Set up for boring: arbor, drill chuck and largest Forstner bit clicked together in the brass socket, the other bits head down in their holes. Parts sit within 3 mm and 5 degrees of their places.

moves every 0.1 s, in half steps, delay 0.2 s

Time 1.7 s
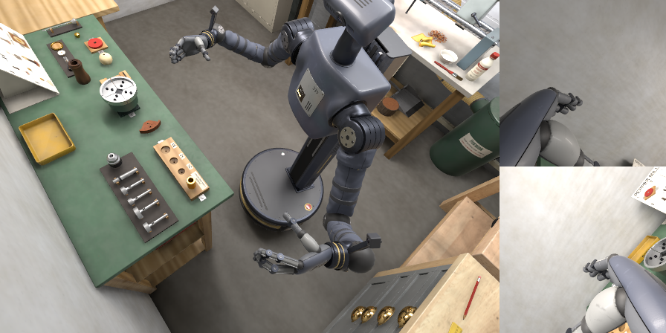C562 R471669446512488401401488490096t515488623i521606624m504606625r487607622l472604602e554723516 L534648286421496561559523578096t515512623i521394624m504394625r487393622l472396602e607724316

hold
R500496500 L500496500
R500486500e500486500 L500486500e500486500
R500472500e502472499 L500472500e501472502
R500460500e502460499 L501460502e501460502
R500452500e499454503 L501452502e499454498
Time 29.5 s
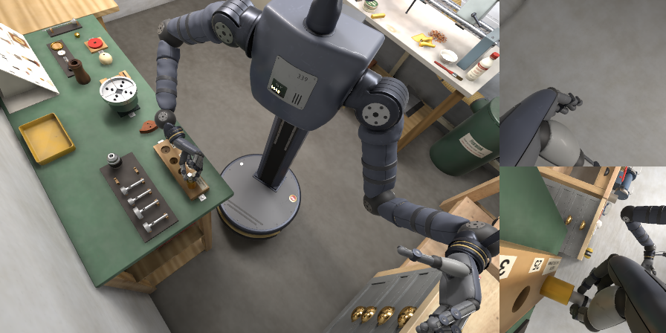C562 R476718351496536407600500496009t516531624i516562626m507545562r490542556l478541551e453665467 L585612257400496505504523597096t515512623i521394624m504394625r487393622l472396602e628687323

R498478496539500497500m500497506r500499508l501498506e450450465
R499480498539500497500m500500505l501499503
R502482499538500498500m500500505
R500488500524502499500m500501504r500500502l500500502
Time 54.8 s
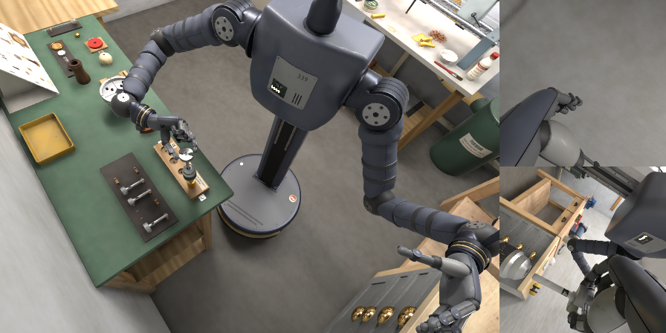C562 R475675351546518413588500547025t514520624i515574625m507545563r490543556l478542551e447667457 L585612257400496505504523597096t515512623i521394624m504394625r487393622l472396602e628687323

R500514500
R500514500
R500512500
hold
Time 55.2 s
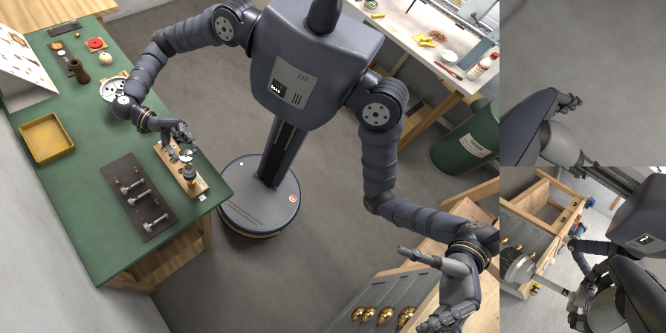C562 R475678352546517413588499547025t514520624i515574625m507545563r490543556l478542551e448668457 L585612257400496505504523597096t515512623i521394624m504394625r487393622l472396602e628687323

hold
hold
R500504500t503532490i505469490
R500510500t503536487i505465487
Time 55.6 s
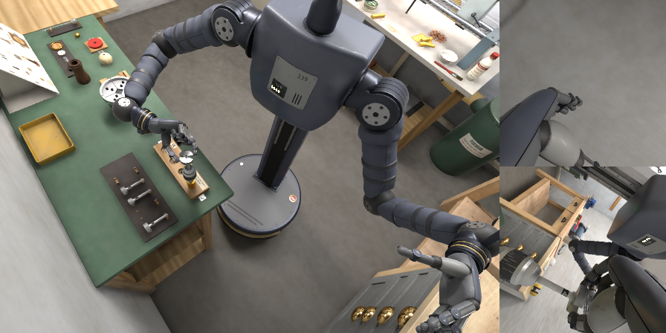C562 R475679352546517413588499547025t514520624i515574625m507545563r490543556l478542551e449669456 L585612257400496505504523597096t515512623i521394624m504394625r487393622l472396602e628687323

R500516500501500497500t504537487i505463486
R497520499502502495500t502536487
R492524497504502495500i495462485
R495524498504500495500t506535487
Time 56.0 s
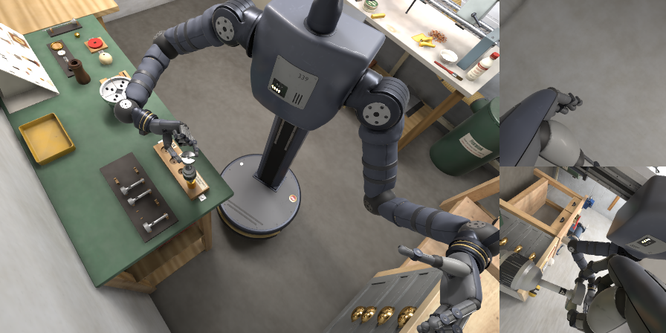C562 R476681352547517413588497547023t517522624i526574626m507545563r490543556l478542551e449669456 L586612257400496505504523597096t515512623i521394624m504394625r487393622l472396602e628687323

R497522499504500495500t510535487i504462486
R500520500503500494500
R500516500
R498516501504500498500
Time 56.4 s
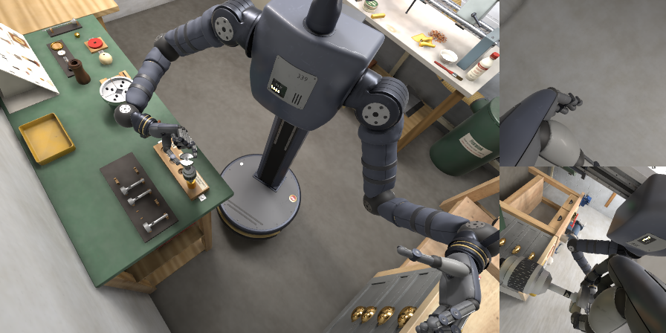C562 R475685352547517413588492547023t510522624i515574625m507545563r490543556l478542551e450671456 L585612257400496505504523597096t515512623i521394624m504394625r487393622l472396602e628687323

R498516501t512536487
R500514500
R500508500501500506500t514536487
R500502500498500510500t509536487
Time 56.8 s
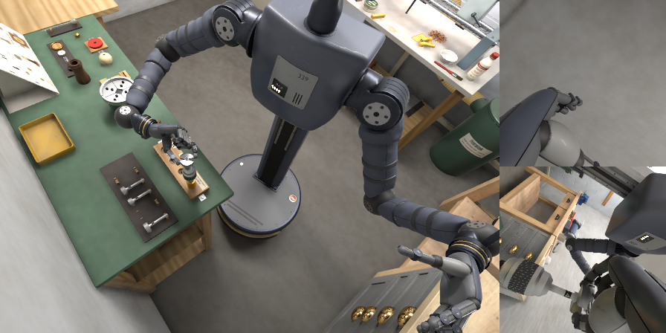C562 R475685352548516413588490547023t509522624i515574625m507545563r490543556l478542551e451672455 L586612257400496505504523597096t515512623i521394624m504394625r487393622l472396602e628687323

R500502500497500508500
hold
hold
R500500500498500505500t506532490i504466489
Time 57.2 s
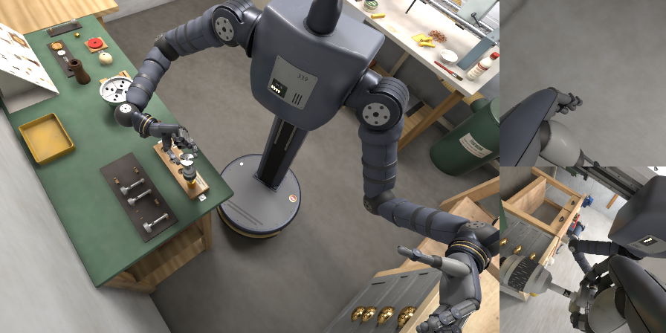C562 R475684352547517413588495547023t511522624i516574625m507545563r490543556l478542551e450671456 L586612257400496505504523597096t515512623i521394624m504394625r487393622l472396602e628687323

R502498499497500508500t505529491i503469490
R502498499t504527492i503471491
Rt503526493i504473492
Rt502525493i504474493
Rt502524494i504475493
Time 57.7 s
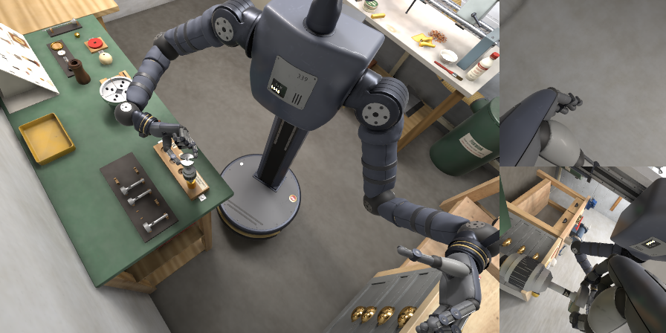C562 R475684352546517413588498547024t512521624i514574625m507545563r490543556l478542551e450670456 L585612257400496505504523597096t515512623i521394624m504394625r487393622l472396602e628687323

R500500500t501518496i502481496
R500502500t500506499i501493499
Rt500499500i500501500
Rt500498500i500502500
Rt500497500i500503500
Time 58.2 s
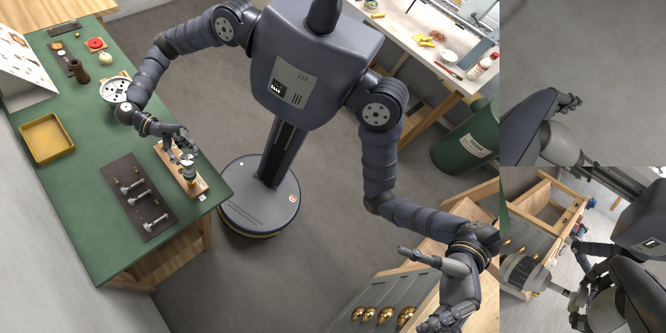C562 R475684352546517413588499547025t513520624i516574626m507545563r490543556l478542551e450670456 L585612257400496505504523597096t515512623i521394624m504394625r487393622l472396602e628687323

R497496504t500497500i500504500
R496488509t502492500i500507500m500499505r500498504l500498504
R491480518501504502500t502494500i500504500m500498507r500499504l500499503
R488476524503508501500t502497500i500501500m500498507r500498507l501498506
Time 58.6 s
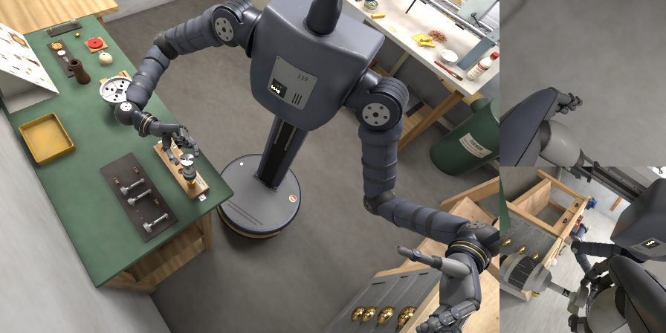C562 R475684352546517413588499547030t512517624i515578626m507545563r490543556l478542551e450670456 L585612257400496505504523597096t515512623i521394624m504394625r487393622l472396602e628687323

R483474520509518500500m500500506l501500503
R481474512513528500500m500500505r500500504l500500503
R476476506516532501500r500500502l500500502e500456547
R469482501516534501500t501505500i500496500r500500503l501499503
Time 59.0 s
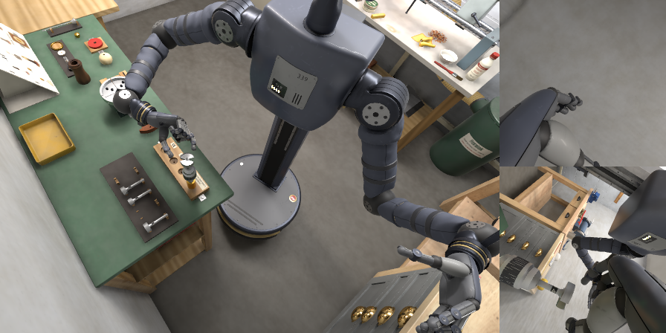C562 R471679356537522410593497538036t514512624i515581626m507543572r490540563l478540556e449664463 L585612257400496505504523597096t515512623i521394624m504394625r487393622l472396602e628687323

R458488497516534501500t501512500i500488500
R452496494516534501500
R445506490517534502500t500511500i500488500
R441516486517534502500t500508500i500494500
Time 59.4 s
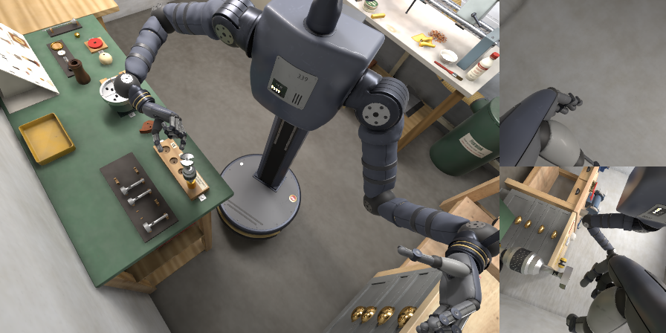C562 R463676356514533407599495513025t515519624i515574626m507543574r490540566l479539559e448654471 L586612257400496505504523597096t515512623i521394624m504394625r487393622l472396602e628687323

R438526485516534501500t500502500i500496500
R437536483516534501500t500503500
R439546482516534501500t500503499i500493498r500500499
R442554483517534502500t500502500i500499500r501500500
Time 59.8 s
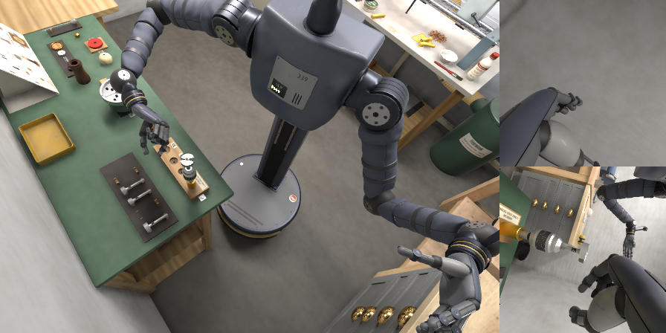C562 R449680353491545411599495488013t515527624i516566626m507543574r490540566l479539559e446648473 L585612257400496505504523597096t515512623i521394624m504394625r487393622l472396602e628687323

R446560483517532502500
R450566481516532501500
R457570482516534501500
R463572485517534502500r499500500
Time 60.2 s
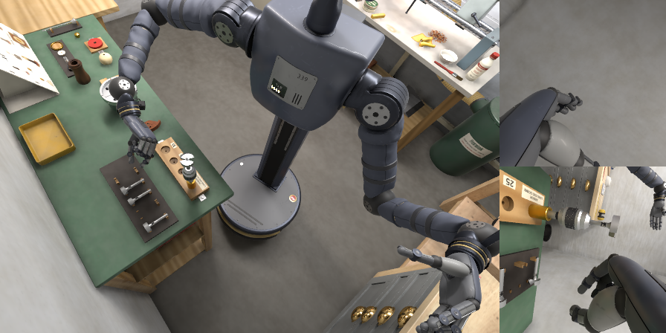C562 R436693350470555422593499464010t515529624i516564626m507543574r491540566l479539559e443646470 L585612257400496505504523597096t515512623i521394624m504394625r487393622l472396602e628687323

R471568488517532502500
R478562489516532501500e491518471
R485554490514530502500
R490550489514528502500
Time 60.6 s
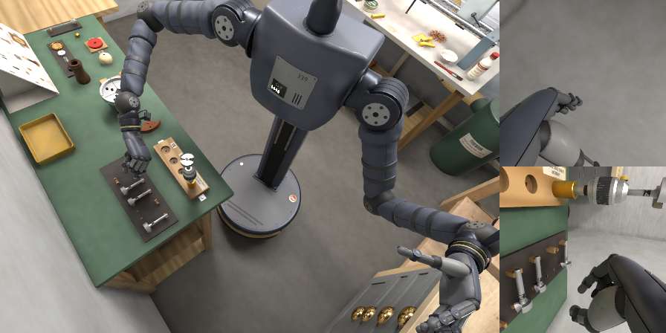C562 R428708347452563438582506443010t515529624i516564626m507543574r490540566l479539559e440648463 L585612257400496505504523597096t515512623i521394624m504394625r487393622l472396602e628687323

R492544493514528502500
R493536495514528502500
R494526497512524501500
R497516499507518501500
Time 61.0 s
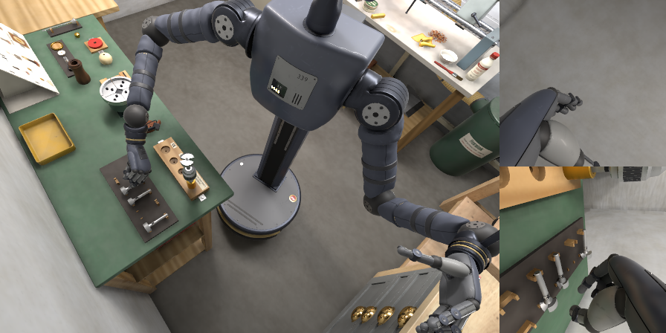C562 R426719345441568456568513428010t515529624i516564626m507543574r490540566l479539559e442658459 L585612257400496505504523597096t515512623i521394624m504394625r487393622l472396602e628687323

R498508501505510502500
R500502500503504501500
hold
R500500500
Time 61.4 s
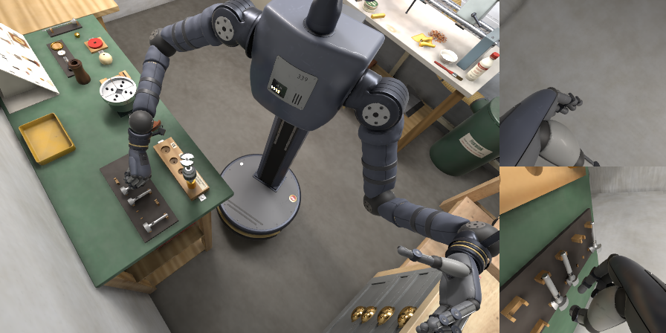C562 R425722346436570467560518422010t515529624i516564626m507543574r490540566l479539559e447667456 L585612257400496505504523597096t515512623i521394624m504394625r487393622l472396602e628687323

hold
R497510499
R493528499
R491538500
R491538500
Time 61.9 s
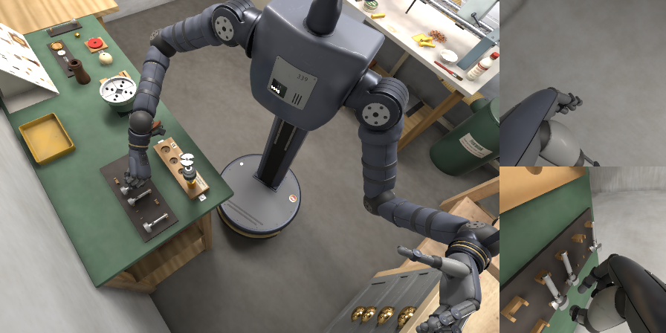C562 R425722346436570467560517422010t515529624i516564626m507543574r490540566l479539559e448668456 L585612257400496505504523597096t515512623i521394624m504394625r487393622l472396602e628687323

R494530501e499502494
R494522501e498498496
R495514503e499500498
R498510501
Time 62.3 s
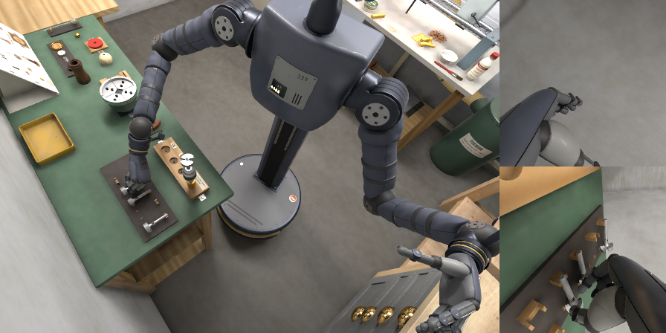C562 R423729345437570467560517422010t515529624i516564626m507543574r490540566l479539559e449670454 L585612257400496505504523597096t515512623i521394624m504394625r487393622l472396602e628687323

hold
R500502500
Rt500503500i500496500
Rt500505500i500494500
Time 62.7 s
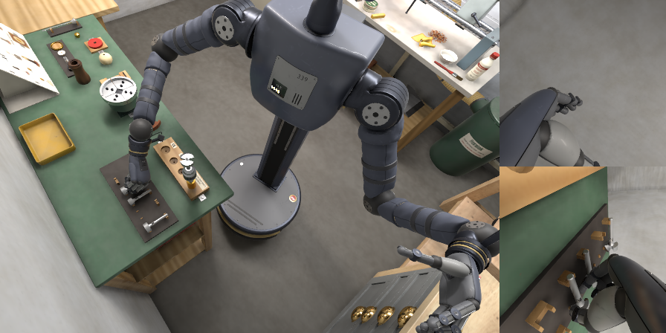C562 R422732346436570467560517422010t515529624i516564626m507543574r490540566l479539559e449670454 L585612257400496505504523597096t515512623i521394624m504394625r487393622l472396602e628687323

Ri500494500
Rt500504500i501494500
Rt500504500i501494500
Rt500504500i501494500
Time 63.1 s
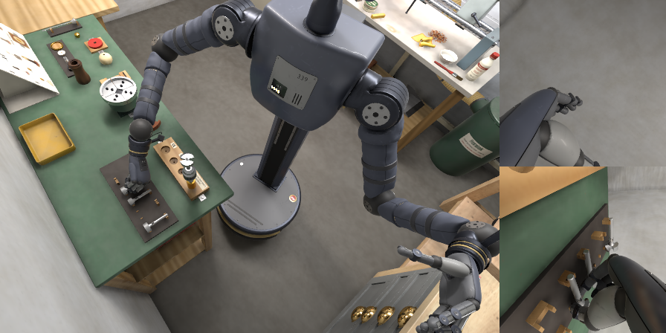C562 R422732346436570467560517422004t515533624i516559626m507543574r490540566l479539559e449670454 L585612257400496505504523597096t515512623i521394624m504394625r487393622l472396602e628687323

Rt500502499i500496498
Rt501506498i501493497m500500498r500500498l500500499
R500500500t501509497i501491496m500500497r500500497l500500497
R500492500m500500497
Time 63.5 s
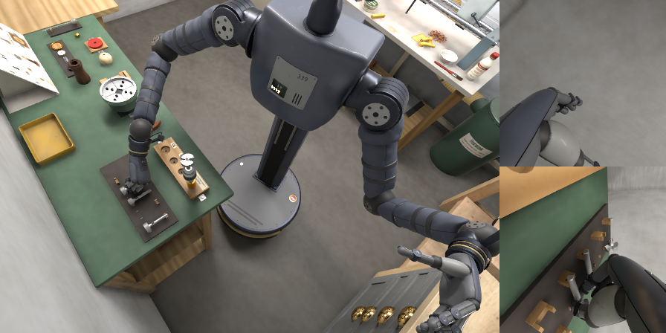C562 R422732346436570467560517422000t515535625i516556627m507543574r490540566l479539559e449670454 L585612257400496505504523597096t515512623i521394624m504394625r487393622l472396602e628687323

R500482500i502491497m500500497r500500497l501500497
R500476500500502496500m500500497r500500497l501501498
R500474500500504491500m500500497l501501498
R501476502502508483500i501491497m500500497r500500497l500500498
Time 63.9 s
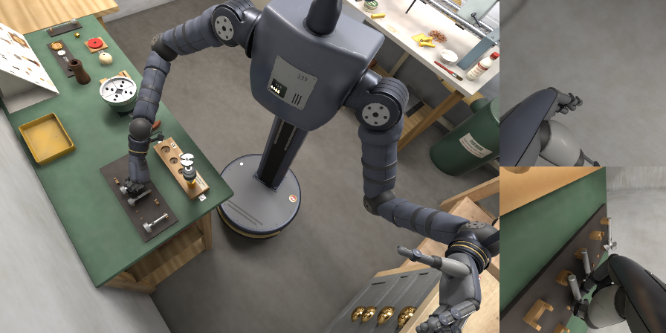C562 R422731346436570467560517422000t515535624i516555626m507543571r490540563l479539556e448670454 L585612257400496505504523597096t515512623i521394624m504394625r487393622l472396602e628687323

R505478504503512476500
R508480507503514471500m500500497r500501497l500500498
R512480510504516469500
R516482514505516466500m500500497r500501498l500501498
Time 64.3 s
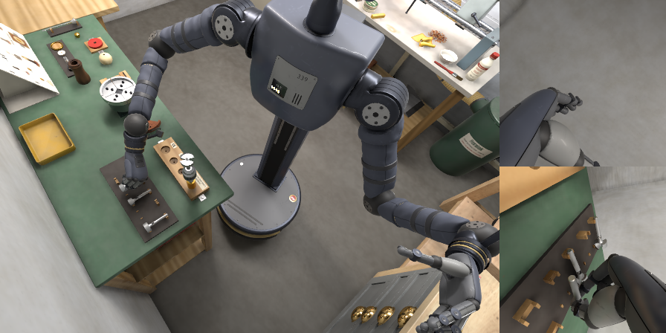C562 R423726346443577471557512419000t515535624i517555626m507544567r490540560l479540554e446667454 L585612257400496505504523597096t515512623i521394624m504394625r487393622l472396602e628687323

R521482518505516466500
R523484522505518466500e491478514
R524486524505518466500m500501499r500501499l500501499
R527488526505518466500
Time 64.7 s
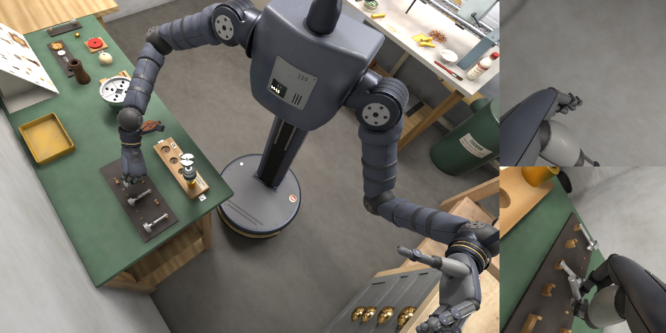C562 R427723349461590479549501413000t515535624i516555626m507544564r490541557l478541552e445664456 L585612257400496505504523597096t515512623i521394624m504394625r487393622l472396602e628687323

R530488527505516466500
R528488528505516466500r499501499
R531492529505516466500
R531492529505518466500
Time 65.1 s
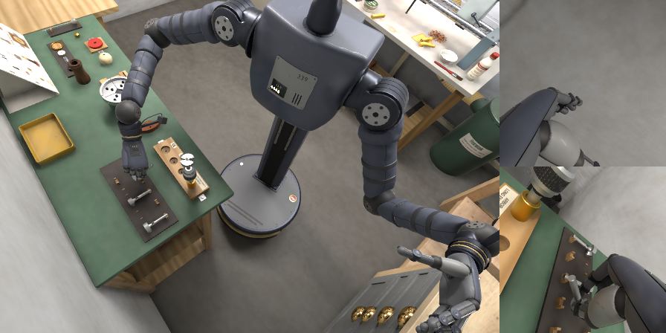C562 R433720355482597487536494407000t515535624i516555626m507545563r490542556l478542551e444660460 L585612257400496505504523597096t515512623i521394624m504394625r487393622l472396602e628687323

R531494529505518466500
R529494530505516466500
R531496529505516466500
R529496530505516466500
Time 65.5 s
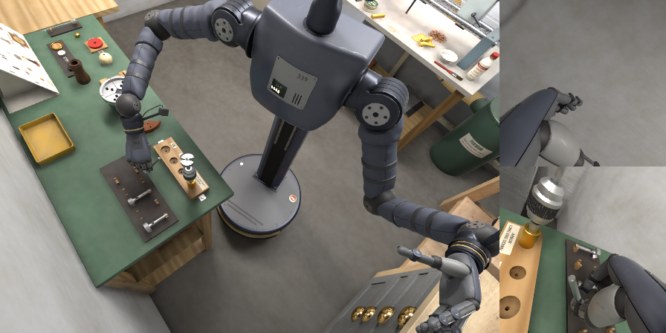C562 R441719361506599491522490403000t515535624i516555626m507545563r489542556l478542551e444655464 L585612257400496505504523597096t515512623i521394624m504394625r487393622l472396602e628687323

R528498528505516466500
R526500527503518467500
R524504524505518466500
R523506522505516466500
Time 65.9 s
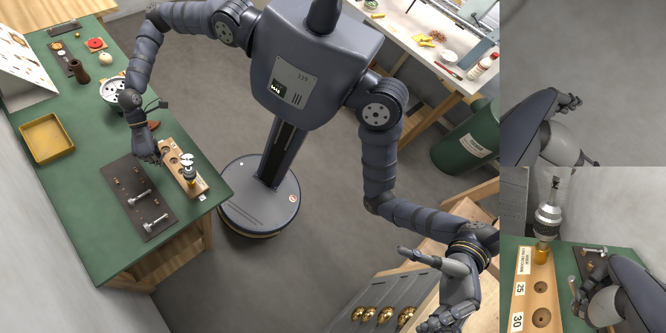C562 R448718368530595492507489401000t515535624i516555626m507545563r489542556l478542551e445652469 L585612257400496505504523597096t515512623i521394624m504394625r487393622l472396602e628687323

R519508519505516466500
R516510517506516468500
R511512512505516470500
R507514510504514473500
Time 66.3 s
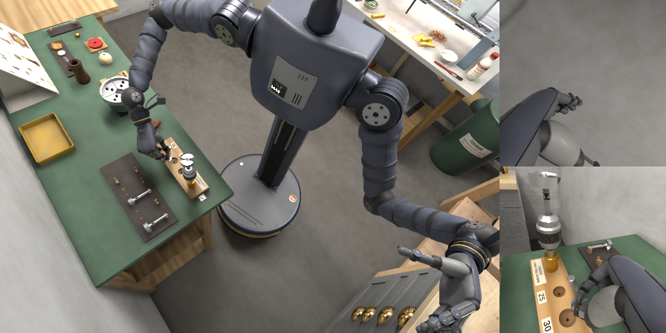C562 R453719372549587490494492401000t515535624i516555626m507545563r489542556l478542551e447651473 L585612257400496505504523597096t515512623i521394624m504394625r487393622l472396602e628687323

R504514507502510478500t502509497r500501500
R499512503502506486500
R500510500502504490500
R500506500
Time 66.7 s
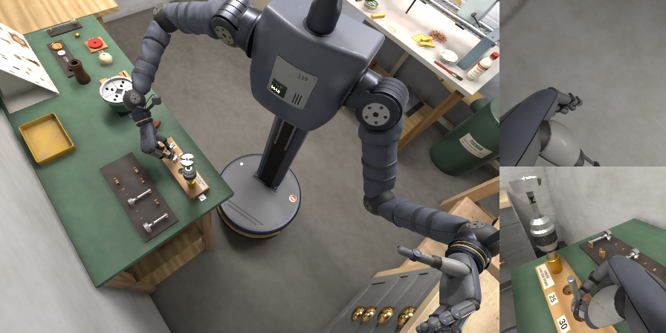C562 R456721375566574486481498402000t515535624i516555626m507545563r489543556l478542551e450655473 L585612257400496505504523597096t515512623i521394624m504394625r487393622l472396602e628687323

R500504500501502497500
hold
hold
R501506502499500503500
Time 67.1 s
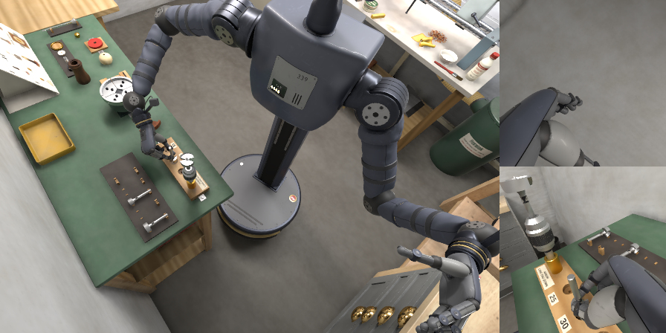C562 R456723375569571485479500402000t516535624i516556626m507545563r490543556l478542551e451657473 L585612257400496505504523597096t515512623i521394624m504394625r487393622l472396602e628687323

R501512502498500505500
R500516500
R500514500
R500512500
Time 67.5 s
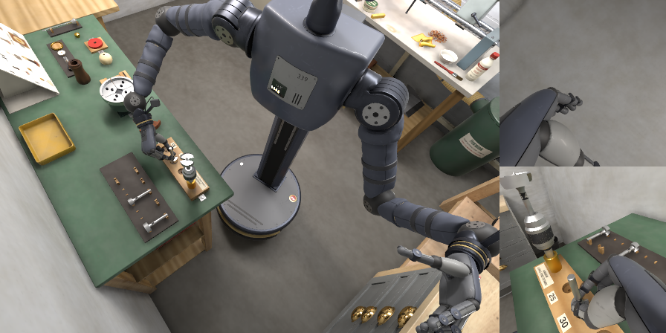C562 R456724375568572484479499402000t516535624i516555626m507545563r490543556l478542551e452658473 L585612257400496505504523597096t515512623i521394624m504394625r487393622l472396602e628687323

R498512501
R500510500
hold
hold
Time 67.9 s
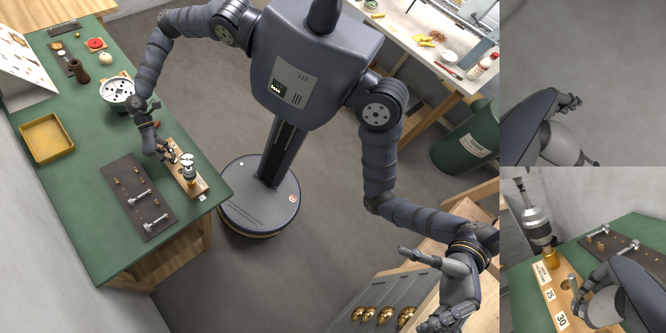C562 R456727375568572484479499402000t516536624i516555626m507545563r490543556l478542551e452660472 L585612257400496505504523597096t515512623i521394624m504394625r487393622l472396602e628687323

hold
R499514503i501490497
R499524503
R500530504t499509497i502489496
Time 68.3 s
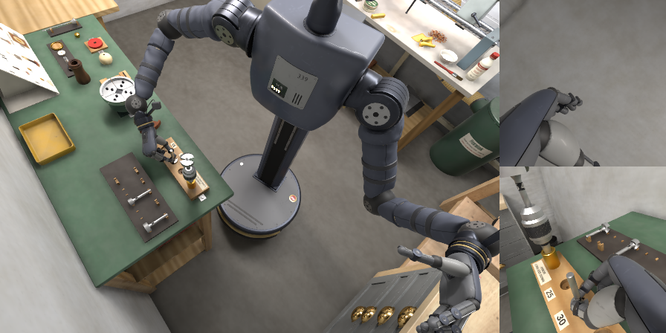C562 R456727375568572484479499402000t517536624i516555626m507545563r490543556l478542551e453660472 L586612257400496505504523597096t515512623i521394624m504394625r487393622l472396602e628687323

R499532507
R498534510
R501538511
R501538511
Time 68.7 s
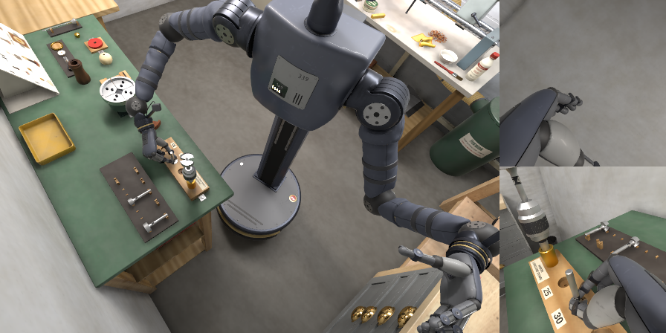C562 R455729374568572483478498402000t520535624i517555626m507545563r490543556l478542551e454663471 L586612257400496505504523597096t515512623i521394624m504394625r487393622l472396602e628687323

R503536510
R504522507
R505510506e501496506
R505508504
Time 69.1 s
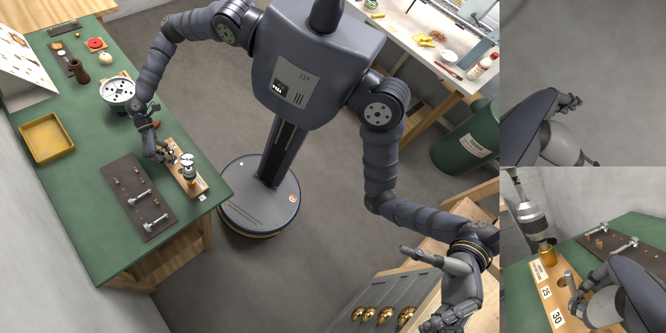C562 R455730374568571482478496402000t521534624i518554625m507545563r490543556l478542551e454664471 L587612257400496505504523597096t515512623i521394624m504394625r487393622l472396602e628687323

R505508504
hold
hold
R502508504t498507498i500492497
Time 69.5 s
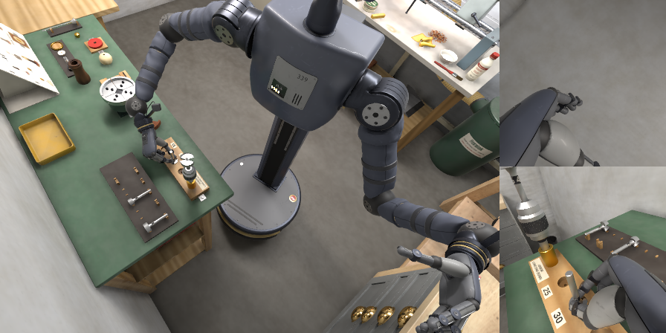C562 R455730374568572483478498402000t519535624i517555626m507545563r490543556l478542551e454663472 L585612257400496505504523597096t515512623i521394624m504394625r487393622l472396602e628687323

R502506504t499502499i500497499
R502502504t500499500i500501500
R500498504t501498500i501502500
R497490504t500496500i500503500
R493480504t500495500i500503499
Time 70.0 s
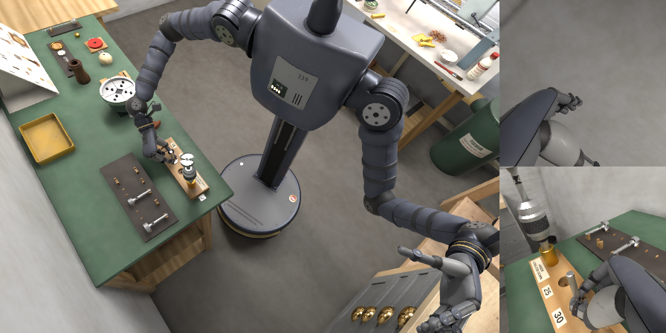C562 R455729375568572484479498402000t518535624i517555626m507545563r490543556l478542551e454662472 L586612257400496505504523597096t515512623i521394624m504394625r487393622l472396602e628687323

R488472504499498503500t498495500i498508499m500500502r500498503l501498504
R486468503497496508500m500499507r500499503l500499503
R482468500494492519500t497498500m500499505r500498506l501498506
R478470496491488530500i500501500
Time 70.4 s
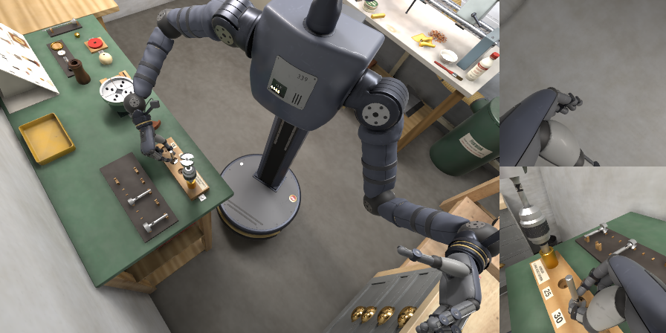C562 R454726375567572484479498402008t518530624i517561625m507545563r490543557l478541552e452659473 L585612257400496505504523597096t515512623i521394624m504394625r487393622l472396602e628687323

R477472490488486533500m500499504l500500503
R476474483488486533500t499501500i500498500m499500506r500499504l500500503
R477476474489488535500t500503500i500498500m499500504
R479478464489488535500t499501500i499499500m500501503e491502487
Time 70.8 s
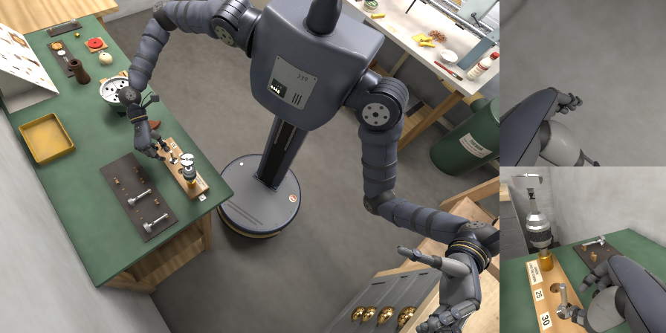C562 R449720375554583484488489401012t516528624i516566625m507543569r490541562l478539557e449653474 L585612257400496505504523597096t515512623i521394624m504394625r487393622l472396602e628687323

R483482455490486532500t500502500i500498500m500500501
R488486447490486532500t500498500i500501500
R494490437489486535500t500503499i500497499m500500499
R500494432489488535500t500499500i499500500m500501500
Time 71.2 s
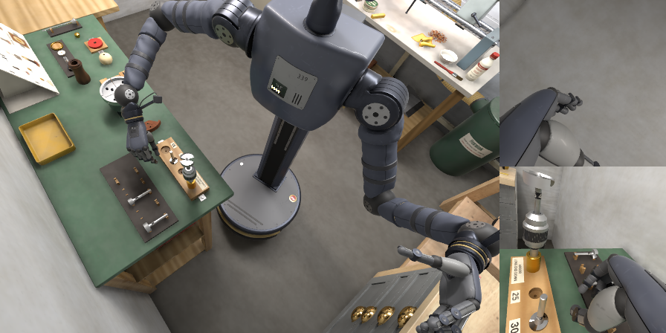C562 R444715367533592482502480402010t515530624i515565625m506543574r490540566l478539559e447653471 L585612257400496505504523597096t515512623i521394624m504394625r487393622l472396602e628687323

R505496427488488533500t500499501
R509500423488486533500m500500501
R513504421489486535500
R515504420489488535500
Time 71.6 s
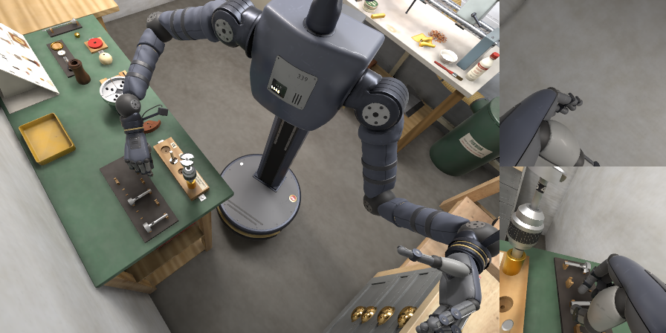C562 R443714353511596476517475405010t515530624i515564625m506544574r490540566l478539559e445659463 L585612257400496505504523597096t515512623i521394624m504394625r487393622l472396602e628687323

R516506422488488533500
R517508425488486533500
R516510431489486535500
R512512437489486535500
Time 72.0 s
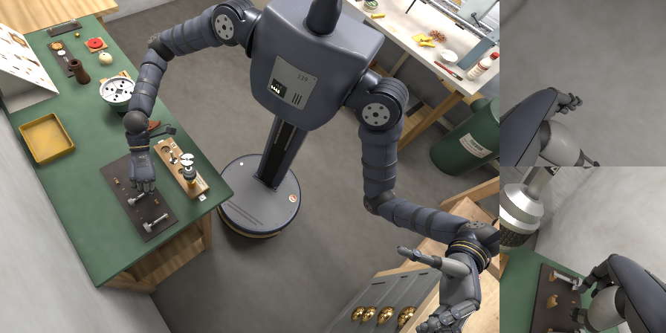C562 R445715335490594469533473409011t515529625i515565625m506543574r490540566l478539559e447670450 L585612257400496505504523597096t515512623i521394624m504394625r487393622l472396602e628687323

R511516447488486533500
R507516458488488533500
R505518470489488531500
R503516480492490527500
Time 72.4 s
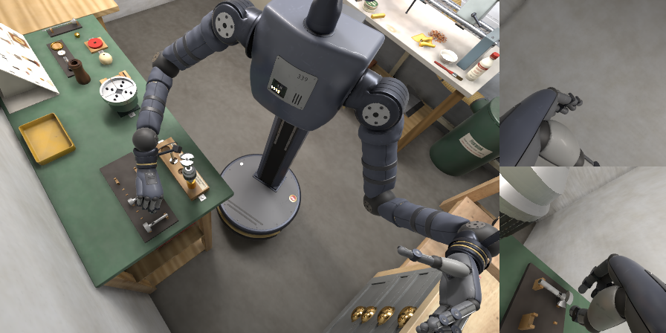C562 R447717321471586459549477416011t515529625i515565625m506543574r490540566l478539559e450677439 L585612257400496505504523597096t515512623i521394624m504394625r487393622l472396602e628687323

R502512490494492519500
R501510497496494513500
hold
hold
